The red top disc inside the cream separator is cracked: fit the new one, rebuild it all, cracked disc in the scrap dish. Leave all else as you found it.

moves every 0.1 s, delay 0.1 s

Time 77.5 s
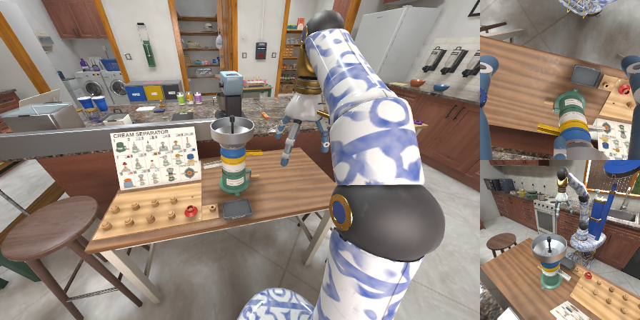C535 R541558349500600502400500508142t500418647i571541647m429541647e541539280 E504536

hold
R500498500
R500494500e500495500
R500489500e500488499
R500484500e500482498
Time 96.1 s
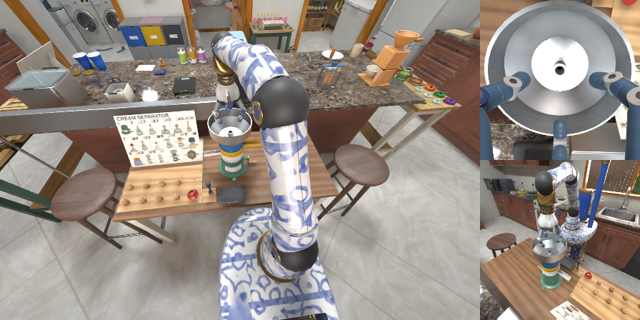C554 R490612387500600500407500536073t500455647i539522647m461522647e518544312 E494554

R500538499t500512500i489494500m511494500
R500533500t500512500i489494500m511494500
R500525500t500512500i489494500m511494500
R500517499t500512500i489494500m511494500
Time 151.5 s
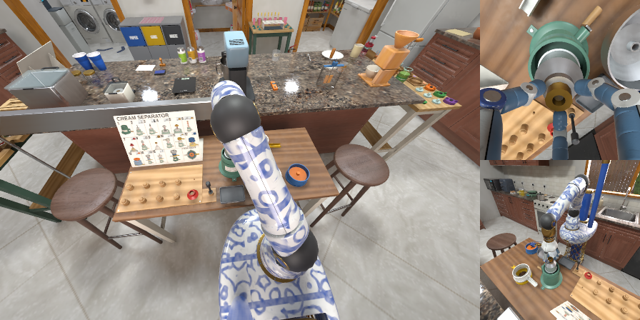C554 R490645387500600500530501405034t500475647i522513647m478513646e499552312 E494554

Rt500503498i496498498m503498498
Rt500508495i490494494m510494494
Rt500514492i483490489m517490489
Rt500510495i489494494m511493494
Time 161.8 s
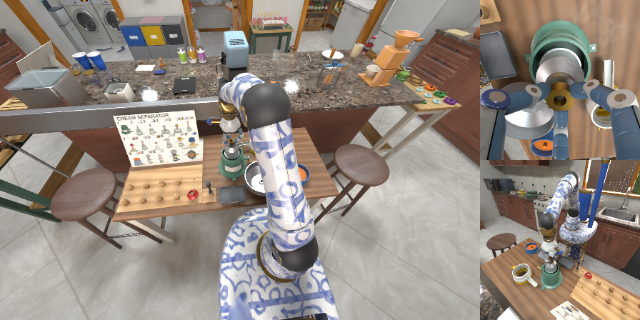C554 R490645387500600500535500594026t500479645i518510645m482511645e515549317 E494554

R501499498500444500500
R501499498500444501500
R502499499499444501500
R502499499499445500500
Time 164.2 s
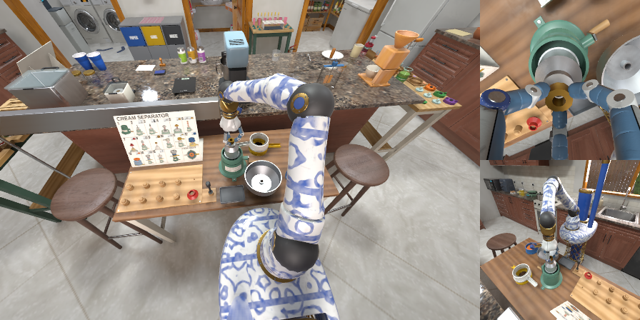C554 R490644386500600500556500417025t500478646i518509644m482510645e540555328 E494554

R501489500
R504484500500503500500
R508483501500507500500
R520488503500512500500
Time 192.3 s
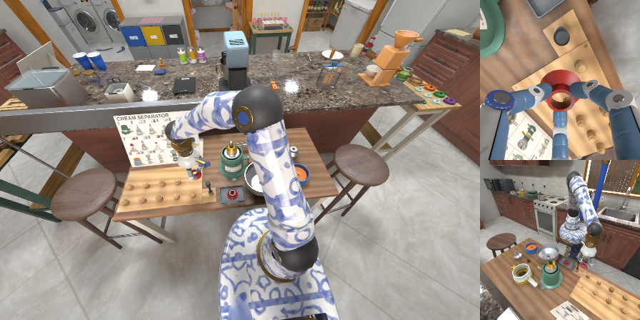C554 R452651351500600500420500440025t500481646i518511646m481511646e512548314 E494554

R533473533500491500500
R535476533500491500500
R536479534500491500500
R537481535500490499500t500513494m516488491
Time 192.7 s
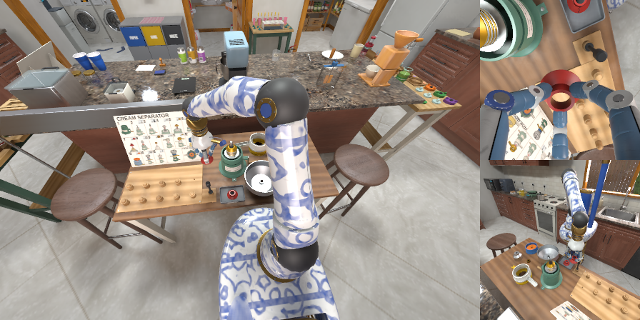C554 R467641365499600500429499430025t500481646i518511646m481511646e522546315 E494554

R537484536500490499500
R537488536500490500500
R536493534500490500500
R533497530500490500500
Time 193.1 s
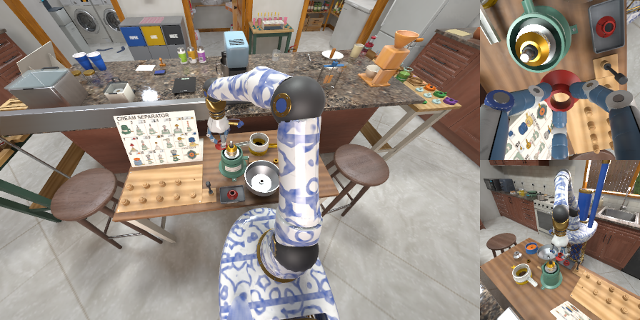C554 R483635380500600500441499420025t500481646i518511646m481511646e530548319 E494554

R523503522501491500500
R515507514501493500500
R507505507500496499500
R502502502
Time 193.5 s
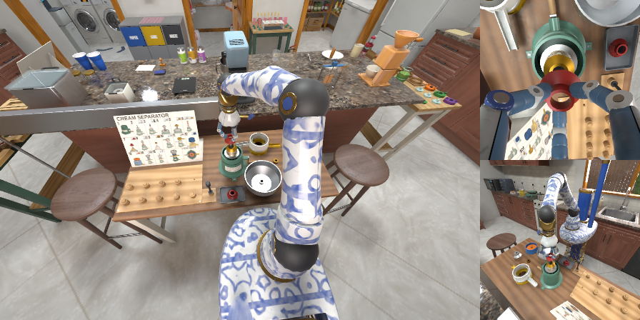C554 R490637387500600500449500414025t500481646i518511646m481511646e533550323 E494554

R500500500501500500500
R500500499
hold
R500501500
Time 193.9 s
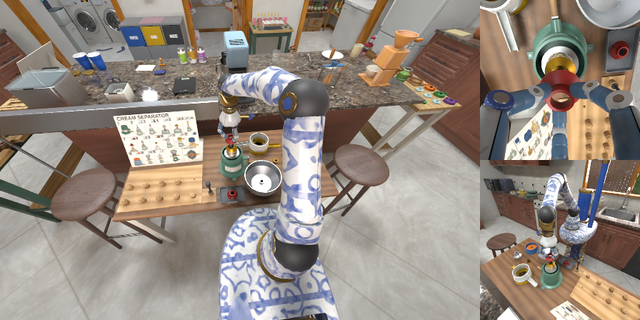C554 R490637387500600500450500414025t500481646i518511646m481511646e533550322 E494554

R499506500
R499512500i485490493m517490491
R500518500
R500522499
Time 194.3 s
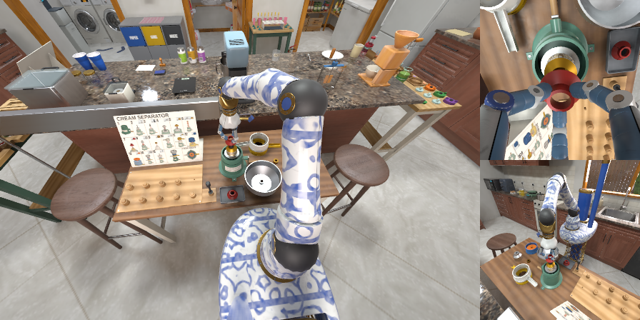C554 R490642387500600500449500414025t500481646i518511646m481511646e533552324 E494554

R500520499
R500515500
R500511499
R500509499
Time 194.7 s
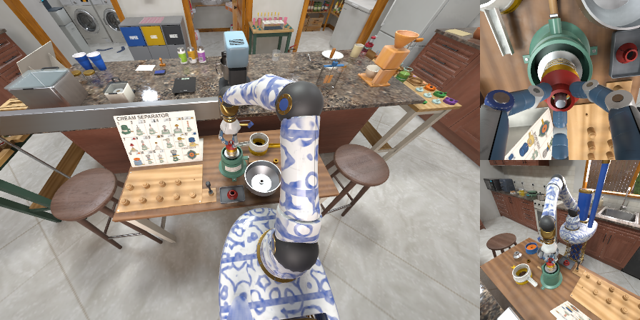C554 R490649387500600500449500414025t500481646i518510647m481511646e532554326 E494554

R500507500
R500505500
R500503500
hold
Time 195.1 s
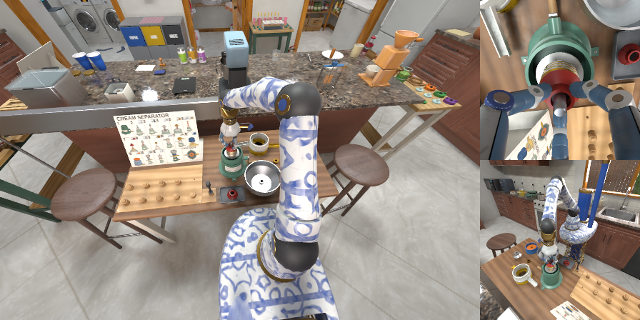C554 R490652387500600500449500414025t500481646i518510647m481511646e532554327 E494554

hold
hold
R500498500t500507497i492495496m509494496
Rt500501500i499500500m501500500
R500498500t500499500i501500500m499500500
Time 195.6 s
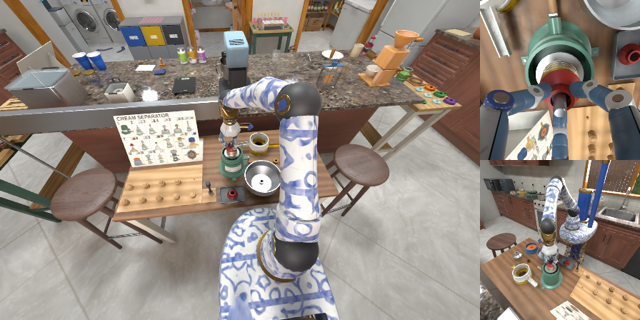C554 R490652387500600500449500414026t500480647i519511647m481511647e532554327 E494554

R500497500t500499500i501501500m499501500
R500490500t500498499i502501499m498501499
R501482500t500497500m498501500
R502474500499500500500t500491500i507504500m493504500
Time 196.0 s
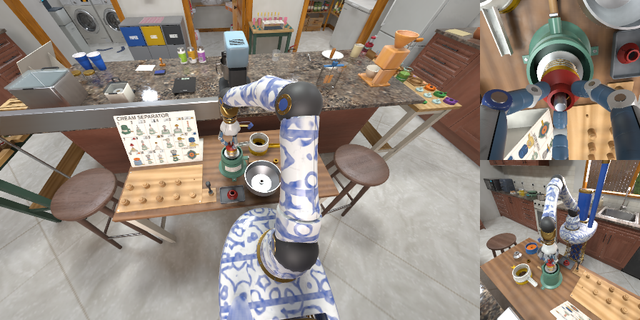C554 R490649387500600501449500414031t500478647i521512647m479512646e532554326 E494554

R504470501t500486500i511506500m489506500
R514474504t500483500i515508500m485508500
R527484506t500482500i516509500m484509500
R539495508t500482500i516510500m483510500
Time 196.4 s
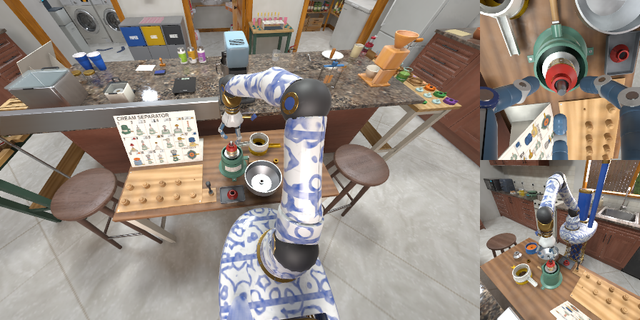C554 R496637388500600500449500414064t500459647i535520647m465520647e536550322 E494554

R548504510t500482500i516510500m483510500
R551512510t500482500i516510500m483510500
R550516510m490506500
R549518510
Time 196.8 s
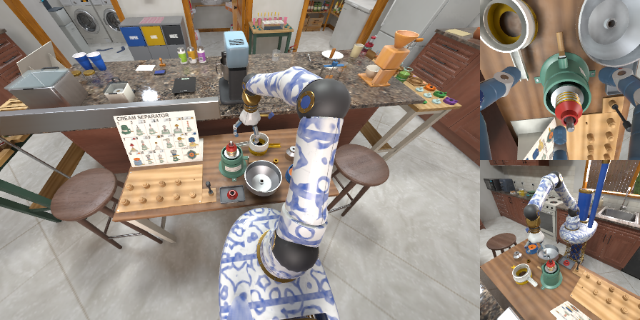C554 R517641393500600499450499414108t500438647i553531647m446531647e545551322 E494554

R549519510
R549521510i501500500
R548522510
R547523509
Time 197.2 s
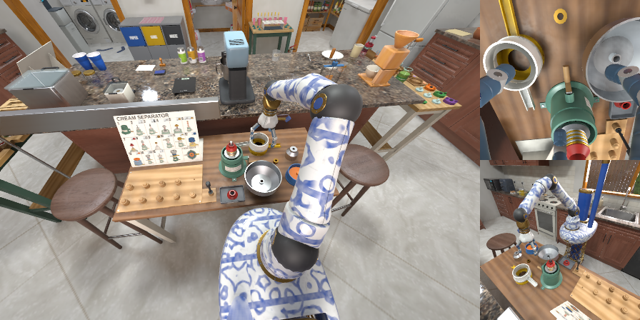C554 R538650397500600499450499414111t500436647i555532647m445532647e554555325 E494554

R547524509
R547524510501500500500
R547525510
R546526509
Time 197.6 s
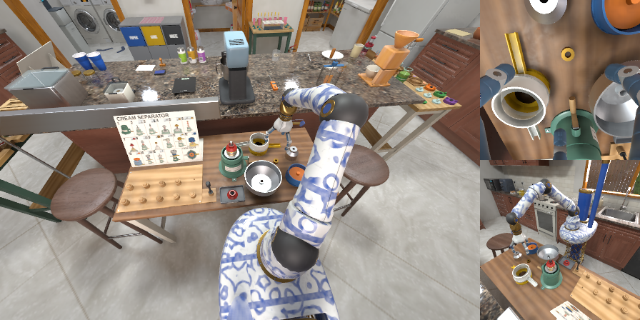C554 R556659401499600499450499414111t500436647i555532647m445532647e561561328 E494554

R544527509
R542527508
R538526507
R528521506
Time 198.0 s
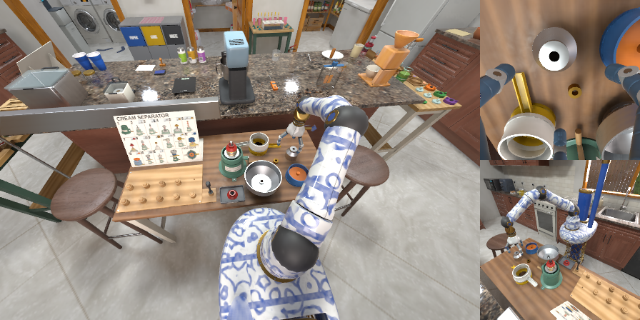C554 R577672405499600499450499414112t500436647i555532647m445532647e571575333 E494554

R518516504
R509509502
hold
hold
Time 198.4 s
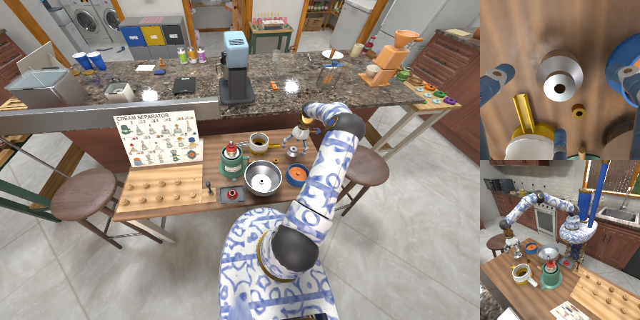C554 R582677406500600500450500414112t500436647i555532647m445532647e574579334 E494554

hold
R499516499t500506500i496498500m504498500
R499532499t500512500i491495500m508495500
R499535499i490494500m509494500
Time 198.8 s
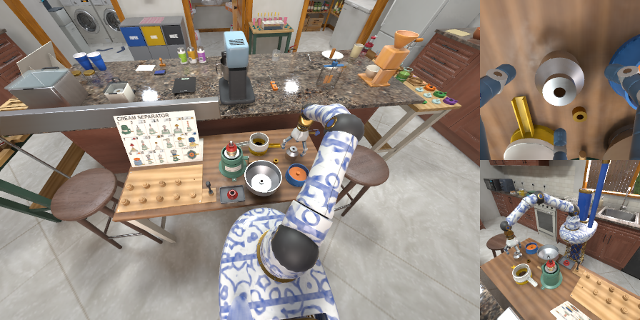C554 R582681406500600500450500414107t500439647i554531647m446531647e574580335 E494554

R500529499t500508500i490494500m509494500
R500519499i490494500m510494500
R500510500t500503500i490494500m510495500
Rt500504500i490494500m510494500
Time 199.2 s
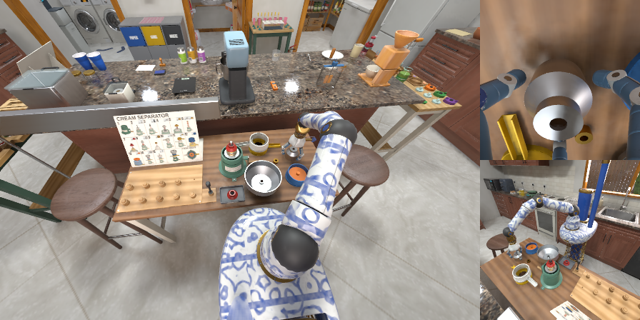C554 R582692406500600500450500414080t500449647i540523647m459523647e574588337 E494554

Rt500507500i496498500m505498500
Rt500511500i495498500m505497500
Rt500501499i497499499m503499499
R500500499t500505498i489494497m511493497
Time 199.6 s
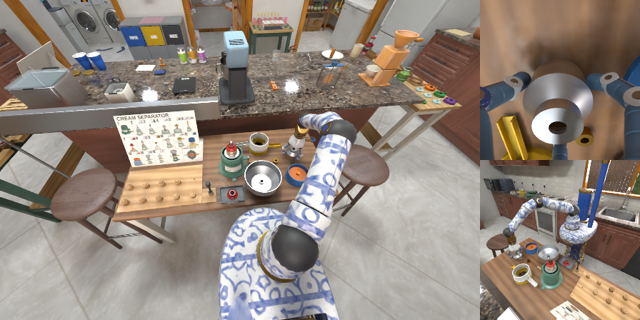C554 R582693406500600500450500414070t500455647i536521647m464521647e574588337 E494554

Rt500511497i481488494m519488494
Rt500516497i478487493m523487493
R500499500t500516497m522488493
R500498500i479489493
R500495500
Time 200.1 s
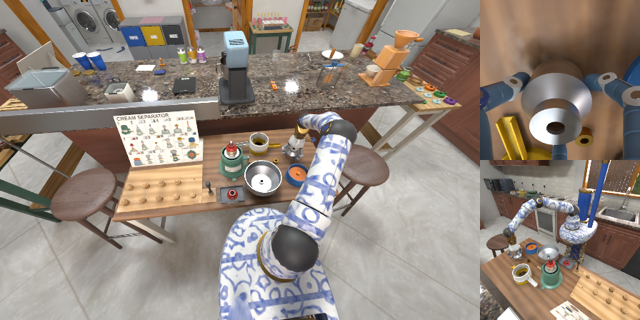C554 R582693406500600500450500414067t500454646i534519646m465519646e574587337 E494554

R500490500
R498484500
R495479499500499500500
R487471497
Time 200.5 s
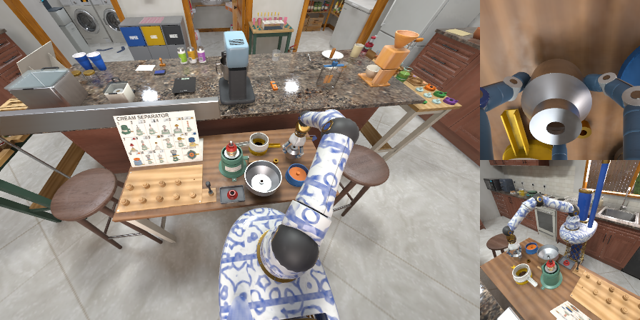C554 R581687405500600500450500413067t500454646i534519646m465519646e574583336 E494554

R480465496500499500500
R472463494500498500500
R466463493
R461463492499498500500
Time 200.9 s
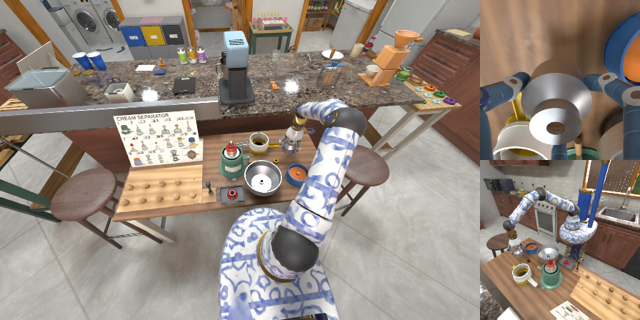C554 R569672403500600501452501412067t500454646i534519646m465519646e568570331 E494554

R459465492499498500500
R459468491499498501500
R458469491499498501500
R457470491499498500500
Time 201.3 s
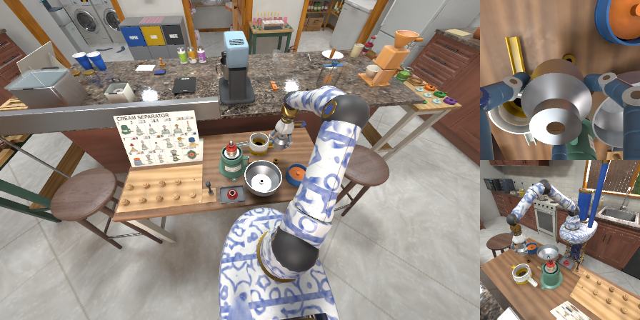C554 R554659400500600500454500411067t500454646i534519646m465519646e562562328 E494554

R456470491500498500500
R455472491500498500500
R456473491499498500500
R455474491499498501500
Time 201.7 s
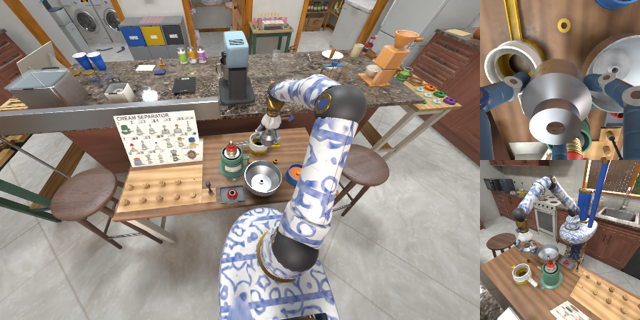C554 R532646395501600500457501410067t500454646i534519646m465519646e551552323 E494554

R454476491
R453477490500498500500
R452478490500498500500
R452481490499498500500
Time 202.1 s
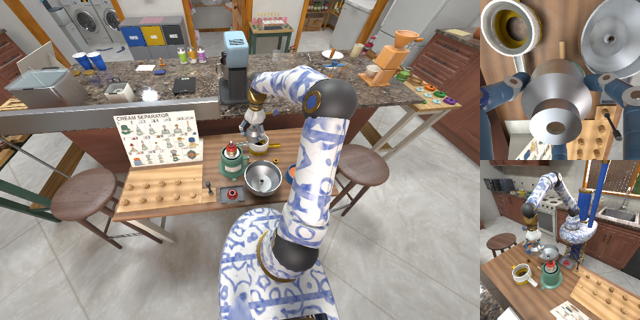C554 R512636391500600500459501409067t500454646i534519646m465519646e543549320 E494554

R453484491500498500500
R456491491500497501500
R462497491
R474505494500498500500
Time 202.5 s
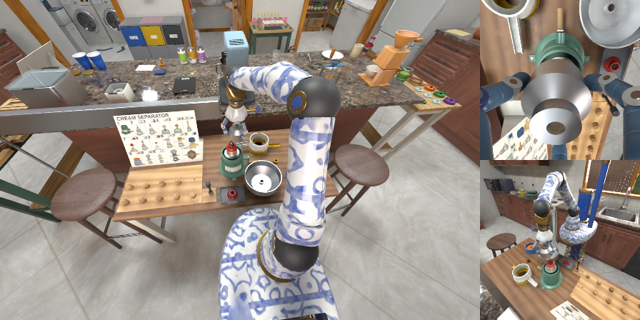C554 R493632387500600500462500407067t500454646i534519646m465519646e535549321 E494554

R486510497
R495508499
hold
hold
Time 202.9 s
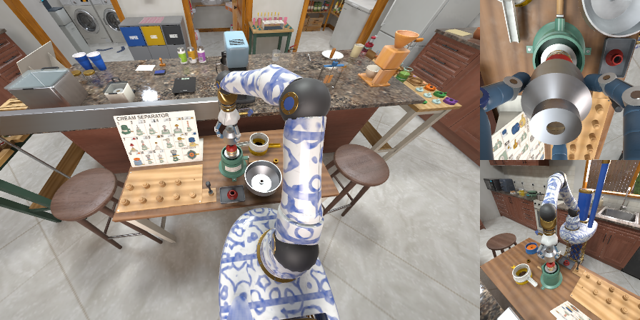C554 R490635386500600500463500407067t500454646i534519646m465519646e533550322 E494554

R500499500
R500500500
R500507499
R500516499
R500522499
